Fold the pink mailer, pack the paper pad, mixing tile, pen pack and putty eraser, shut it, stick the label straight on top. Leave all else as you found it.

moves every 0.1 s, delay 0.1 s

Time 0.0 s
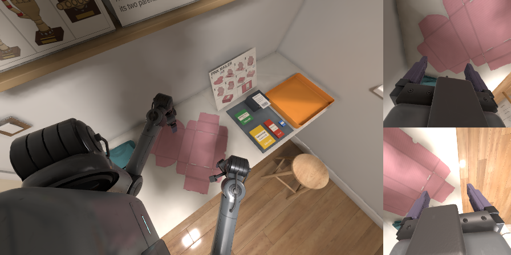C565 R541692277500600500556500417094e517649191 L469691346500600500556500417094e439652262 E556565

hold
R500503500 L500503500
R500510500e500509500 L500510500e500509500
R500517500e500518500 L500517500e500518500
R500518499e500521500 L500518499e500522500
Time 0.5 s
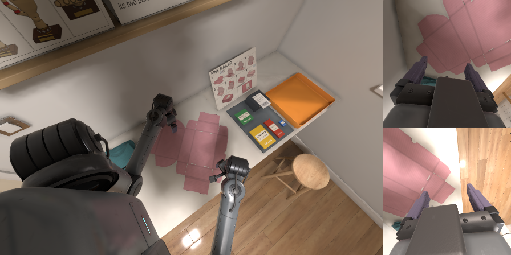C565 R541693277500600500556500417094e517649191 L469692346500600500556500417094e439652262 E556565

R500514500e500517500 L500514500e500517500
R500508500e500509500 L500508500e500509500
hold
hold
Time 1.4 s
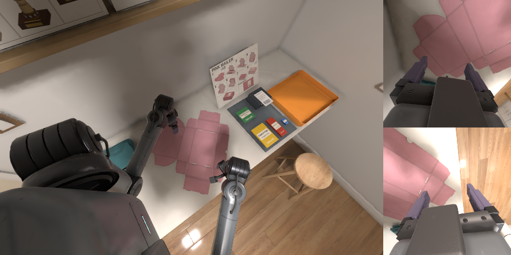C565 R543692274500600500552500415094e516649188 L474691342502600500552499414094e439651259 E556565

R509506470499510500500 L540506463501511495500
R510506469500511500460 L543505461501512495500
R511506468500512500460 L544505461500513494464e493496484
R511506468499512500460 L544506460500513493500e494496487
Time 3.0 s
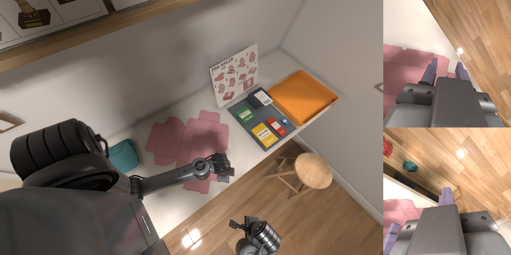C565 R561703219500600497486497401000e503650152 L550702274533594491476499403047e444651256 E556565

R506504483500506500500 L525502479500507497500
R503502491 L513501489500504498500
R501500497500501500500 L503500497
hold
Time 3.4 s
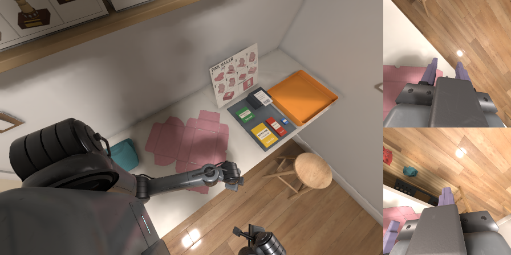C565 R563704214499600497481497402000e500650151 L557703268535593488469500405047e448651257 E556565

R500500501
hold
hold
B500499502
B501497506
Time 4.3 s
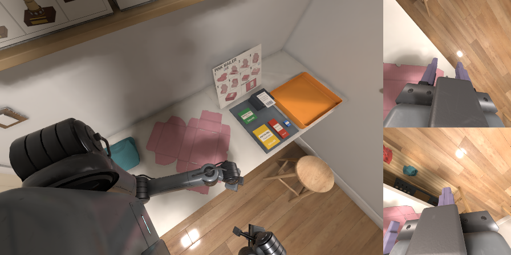C565 R563704214499600497481497402000e502650151 L557703268536593488469500405047e449651256 E556565

B507484539
B508481544
B509479549
B511478555
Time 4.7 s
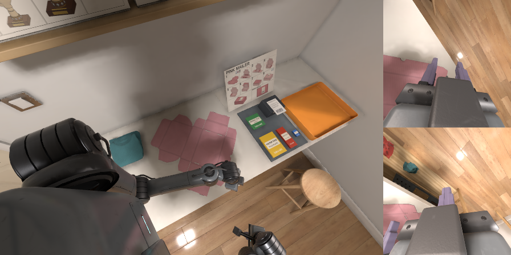C565 R563704214499600497481497402000e503650151 L557702268536593488469500405047e449651255 E556565

B512476560
B512473565
B513472568
B514471572
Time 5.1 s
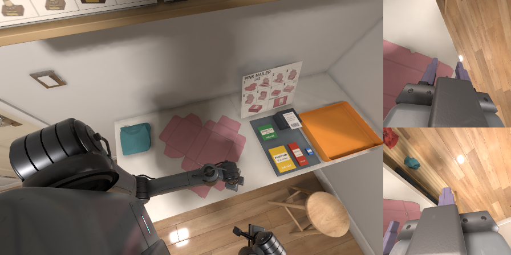C565 R563704214499600497481497402000e504650151 L557702268536593488469500405047e449651255 E556565

B515469575
B515468577
B516468580
B516467581
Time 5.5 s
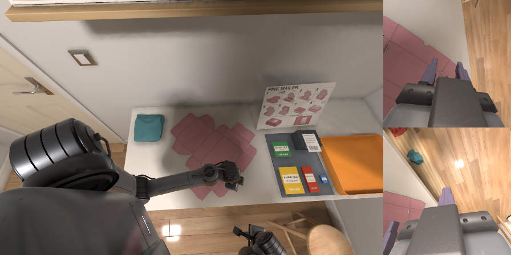C565 R563704214499600497480496402000e504650151 L557702268536593488469500405047e449651255 E556565

B517466582
B517466583
B517467583
B516467582
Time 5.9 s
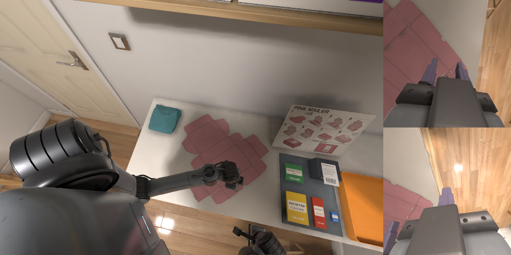C565 R563704214499600497480496402000e504650151 L557702268536593488469500405047e449651255 E556565

B516467581
B516468579
B515469576
B514470574
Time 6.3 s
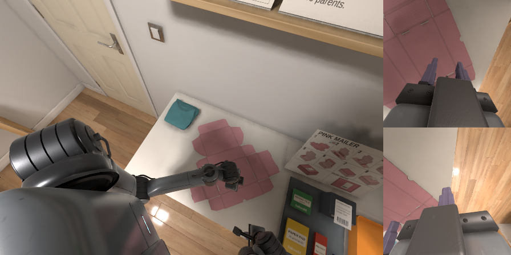C565 R563704214499600497481496402000e504650151 L557702268536593488469500405047e449651255 E556565

B514471571
B513472568
B512474564
B511476559
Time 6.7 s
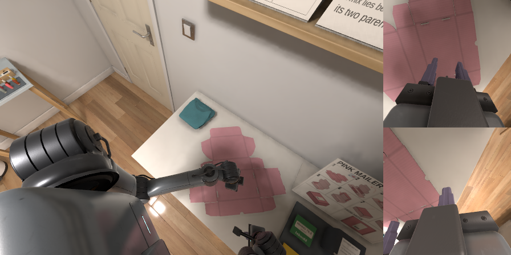C565 R563704214499600497481497402000e503650151 L557702268536593488469500405047e449651255 E556565

B510478553
B509480548
B508482542
B507485537
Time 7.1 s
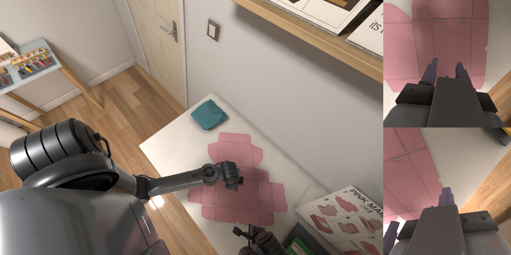C565 R563704214499600497481497402000e502650151 L557702268536593488469500405047e449651255 E556565

B506487531
B504490525
B503493518
B502495511
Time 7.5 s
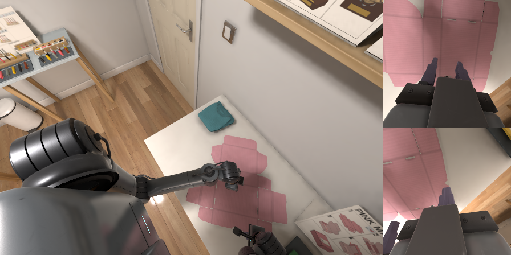C565 R563704214499600497481497402000e501650151 L557702268536593488469500405047e448651256 E556565

hold
hold
hold
hold
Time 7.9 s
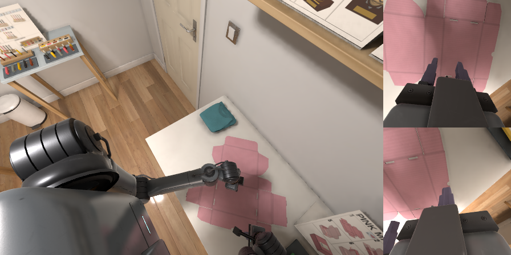C565 R563704214499600497481497402000e500650151 L557703268536593488469500405047e448651256 E556565

hold
hold
hold
E494500
E473502
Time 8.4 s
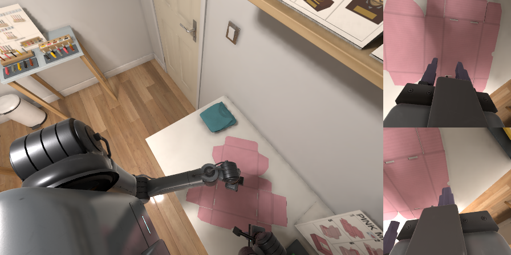C565 R563704214499600497481497402000e501650151 L557702268536593488470500405047e448651256 E556565

E442504
E408507
E381509
E367510
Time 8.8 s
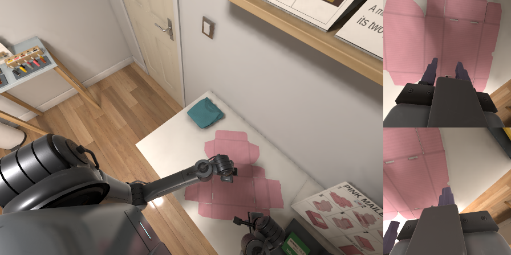C566 R567704232500600497508497400000e523650155 L546702283537593498496500400047e445650242 E541566

E366510
E380509
E407507
E443504
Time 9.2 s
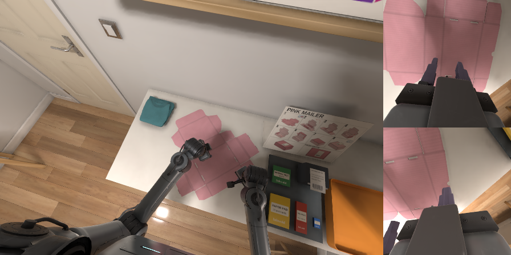C568 R559703269502600497560497420000e563649181 L514702301533593519550500414047e450650212 E508568

hold
hold
hold
hold
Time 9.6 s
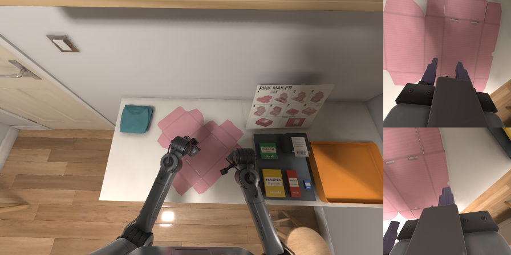C569 R554703277502600497571497429000e571649190 L505702302530593523562500422047e454650206 E500569

hold
hold
R501508498 L502510498
R502518496500501500500 L503521496500501500500
R503526493 L504531494
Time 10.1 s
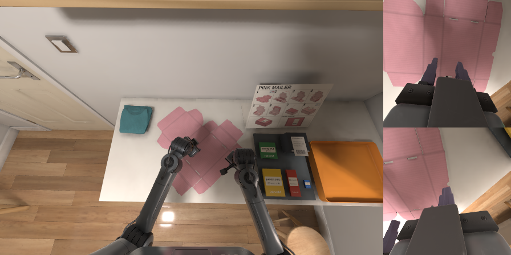C569 R554707276502600497570497429000e570649189 L506706301530593523562500421047e454650206 E500569

R504531493500501500500 L505537494500501500500
R504532493500502500500 L506538495500502500500
R503530493 L505536496
R503525495 L503530497
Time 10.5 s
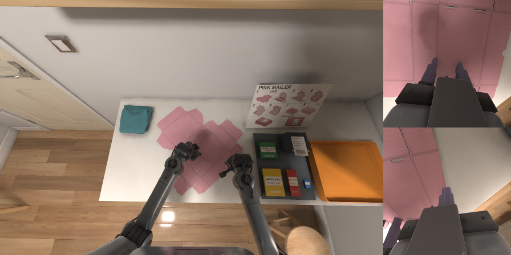C569 R556721273502600497569497427000e565649187 L508723299530593522560500420047e453650208 E500569

R503519496500501500500 L501523497
R502510498 L500515499
L500510500
L500509497
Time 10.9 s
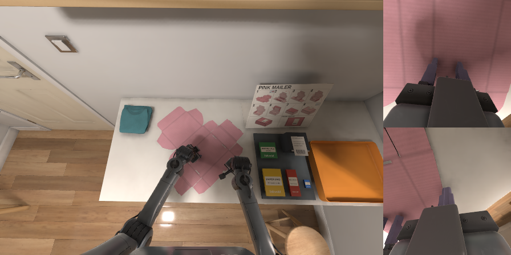C569 R556726272502600497568497427000e564649187 L508730298530593522560500420047e453650210 E500569

L500510495
R500500499 L500511494
hold
hold
hold
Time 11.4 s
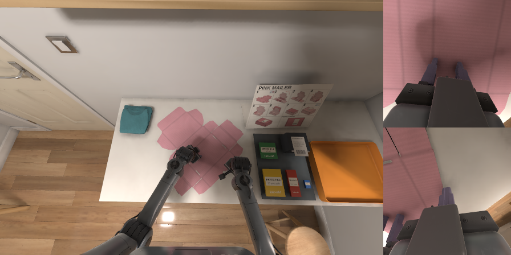C569 R556726272502600497568497427000e564649187 L509731298530592523560500420047e453650209 E500569

hold
R501499498
R501499497
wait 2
R501500499
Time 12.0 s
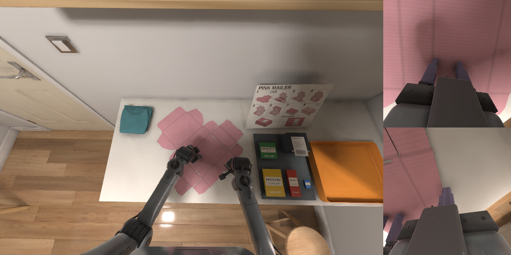C569 R556726272502600497568497427000e564648186 L509731298530592523560500420047e453650209 E500569

hold
R501506498 L499512493
R501515498 L499515492
R500518499 L499516492
R500513499
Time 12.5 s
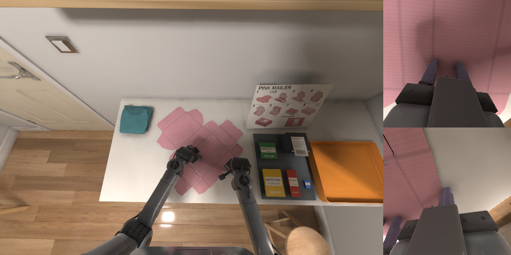C569 R556731272502600497568497427000e562649188 L509731298531592523560500420047e453650209 E500569

R500506500
R498502501
R497500502
R497500502
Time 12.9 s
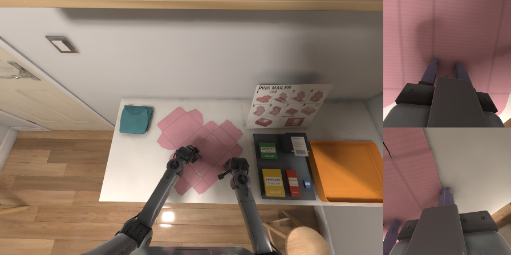C569 R556732273502600497568496427000e562649189 L508731298531592523560500420047e453650209 E500569

R496500503
R495498504
R495495505
R494491505
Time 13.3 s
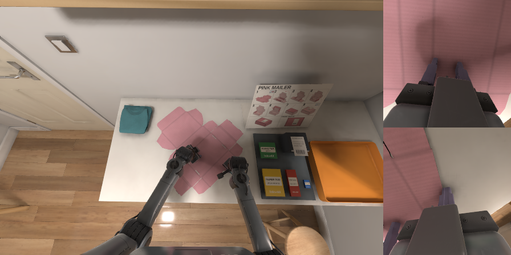C569 R556732273503600496568495427000e563649190 L508731299531592523560500420047e453650209 E500569

R493487506
R492486507
R491486507
R491486507
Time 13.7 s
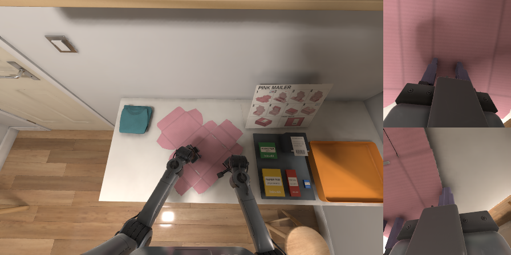C569 R555727274503600496568494427000e565649190 L508731299530592524560500420047e453650209 E500569

R490486508
R490488508
R491491507
hold
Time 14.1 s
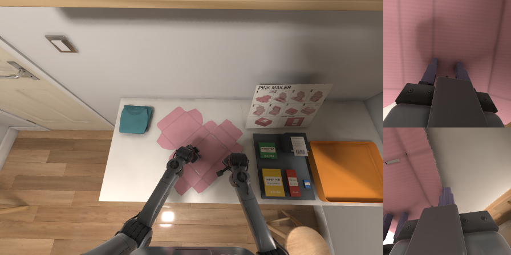C569 R554722276503600496568495427000e566649191 L508731299531592523560500420047e453650209 E500569

hold
hold
R509508503503499503500
R524518503505499504500
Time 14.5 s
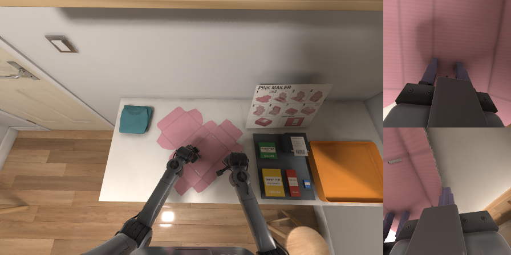C569 R555723276502600497568496427000e564649190 L508731299531592524561500420047e453650209 E500569

R530522507 L499517491
R527520509
R513513511
R501506505
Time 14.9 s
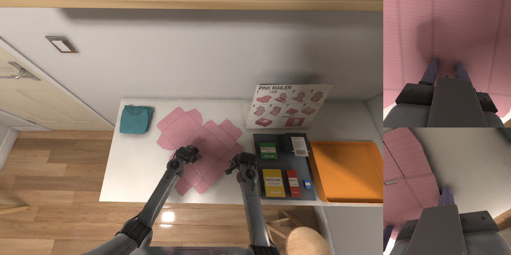C569 R565732281499600500569500427000e558650194 L508731299531592524561500420047e453650209 E500569

R497500502
R497497502
R497493502
R497489502
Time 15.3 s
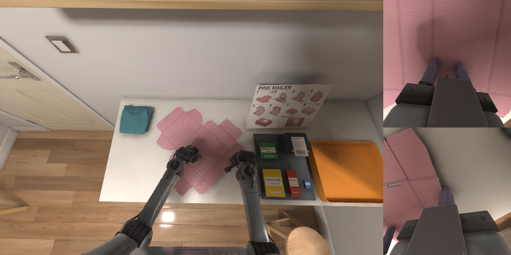C569 R564730282500600500569500427000e559650195 L508731299531592524561500420047e453650209 E500569

R495486504
R495485506
R496485510502500500500
R496486512503500500500
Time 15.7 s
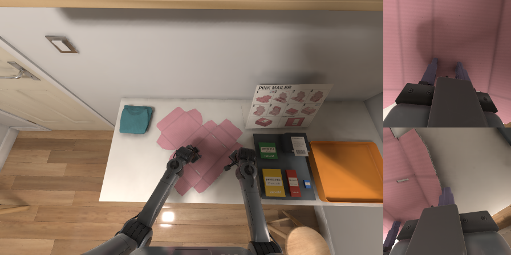C569 R562725284500600500569500427000e560650196 L508731299531592524561500421046e453650209 E500569

R489487508505500500500
R481488503507500500500
R478492504507500500500
R480495511507500501500
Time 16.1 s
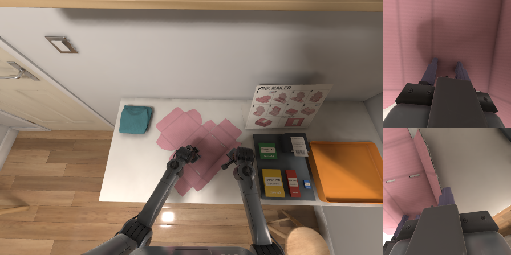C569 R557719288501600509569506428000e562650194 L508731299530592524561500421046e453650209 E500569

R486497523508500501500
R492499531509500500500
R491502529509500500500
R487505523507500500500
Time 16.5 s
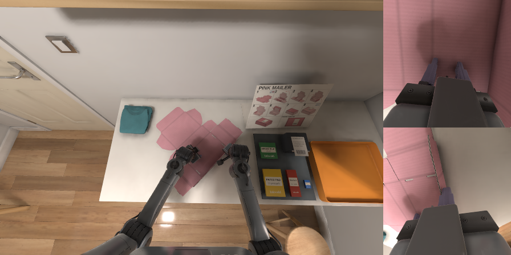C569 R552719299501598520569514429000e560651199 L508731299531592524561500421046e453650209 E500569

R486510518
R488513514502501500500
R491513510
R494512507
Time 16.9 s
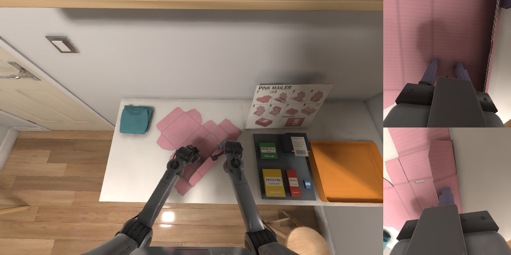C569 R547723305501597523569516429000e558651205 L508731299531592524561500421046e453650209 E500569

R496510505501500500500
R498509503
R498509503
hold
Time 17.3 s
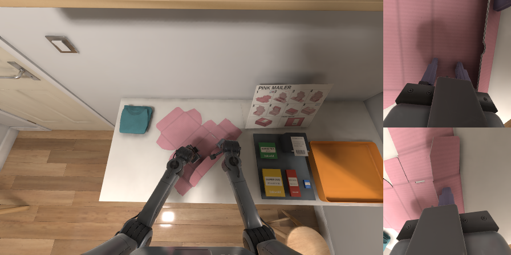C569 R546725306500597523569516430000e558651206 L508731299531592524561500421046e453650209 E500569

hold
hold
hold
hold
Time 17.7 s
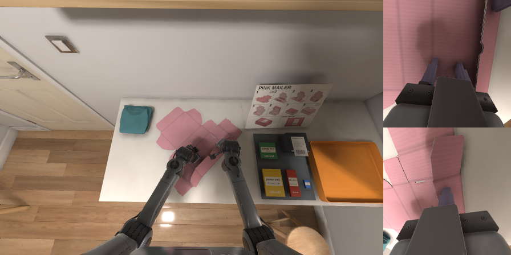C569 R546725306500597523569517430000e557651206 L508731299531592524561500421046e453650209 E500569

hold
hold
hold
hold
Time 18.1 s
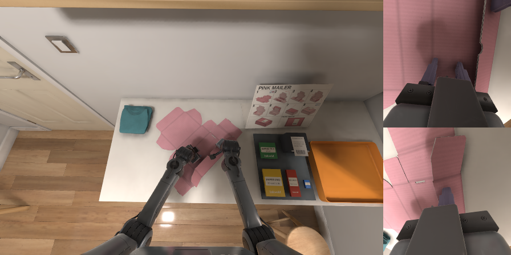C569 R546725306500597523569517430000e557651206 L508731299531592524561500421046e453650209 E500569

hold
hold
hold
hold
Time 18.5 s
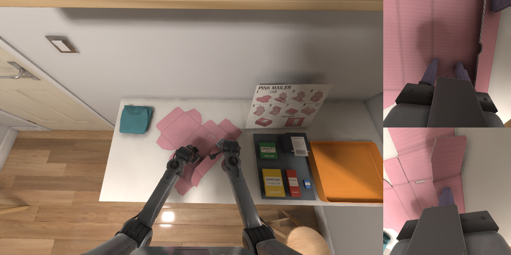C569 R545725306500597523569517430000e557651206 L508731299531592524561500421046e453650209 E500569

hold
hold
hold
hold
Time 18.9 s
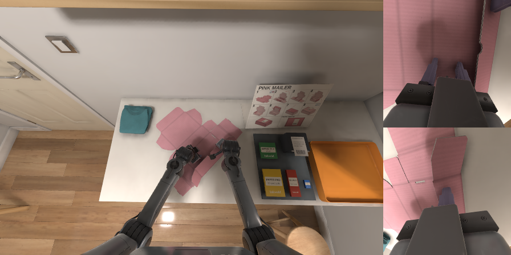C569 R545725306500597523569517430000e557651206 L508731299531592524561500421046e453650209 E500569

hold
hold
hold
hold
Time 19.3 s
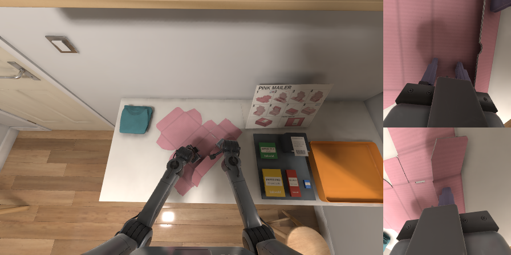C569 R545725306500597523569517430000e557651206 L508731299531592524561500421046e453650209 E500569

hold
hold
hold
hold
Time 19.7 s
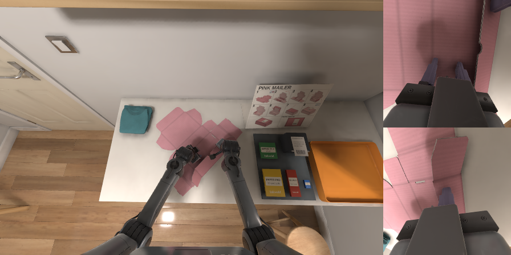C569 R545725306500597523569517430000e557651206 L508731299531592524561500421046e453650209 E500569

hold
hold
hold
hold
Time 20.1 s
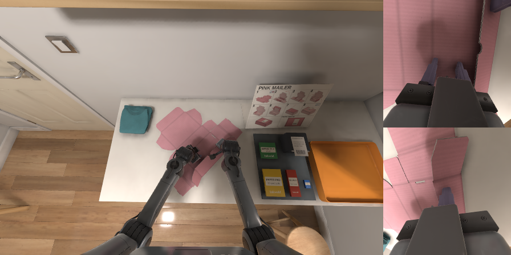C569 R545725306500597523569517430000e557651206 L508731299531592524561500421046e453650209 E500569

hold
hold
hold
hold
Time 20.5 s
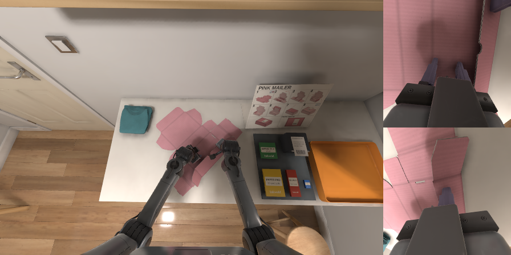C569 R545725306500597523569517430000e557651206 L508731299531592524561500421046e453650209 E500569

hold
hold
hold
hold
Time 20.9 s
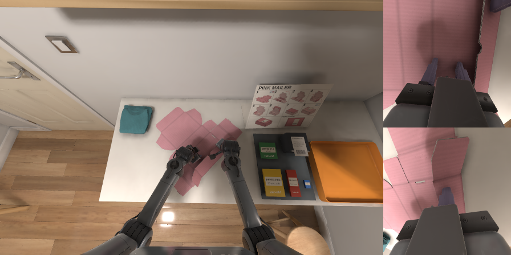C569 R545725306500597523569517430000e557651206 L508731299531592524561500421046e453650209 E500569

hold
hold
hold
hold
